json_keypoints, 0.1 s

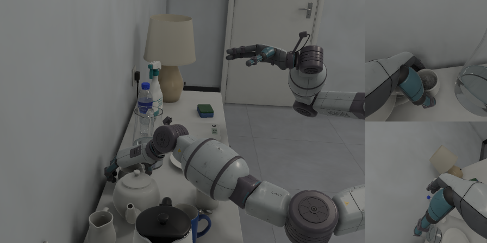R 696 -304 385, 91 40 -13, 40 -92 -2, 119, tips 21 -14 152, 30 130 154, 6 130 155. L 1051 -28 41, 7 -43 -90, -99 -17 0, 91, tips 22 -4 153, 30 -113 154, 6 -116 154. Camera 871 1136 765, 1 -91 -41, -100 -4 5
{"right": {"points": [587.1, -352.1, 401.3, 668.1, -240.6, 386.8, 723.7, -368.0, 383.4], "thumb": [21.3, -13.5, 151.9], "index": [30.0, 129.5, 153.6], "middle": [5.7, 130.2, 154.5]}, "left": {"points": [1041.6, 24.0, 149.0, 996.1, -37.0, 41.0, 1105.1, -18.4, 41.2], "thumb": [21.6, -3.6, 152.9], "index": [29.8, -113.4, 154.5], "middle": [6.0, -115.9, 154.4]}}

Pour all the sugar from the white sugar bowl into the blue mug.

{"right": {"points": [586.8, -351.9, 401.4, 667.8, -240.3, 386.9, 723.4, -367.7, 383.6]}, "left": {"points": [1041.1, 23.9, 148.0, 1000.1, -36.4, 40.1, 1100.2, -19.3, 40.3], "thumb": [21.7, -6.9, 152.9], "index": [29.8, -107.3, 154.5], "middle": [6.0, -110.9, 154.4]}}
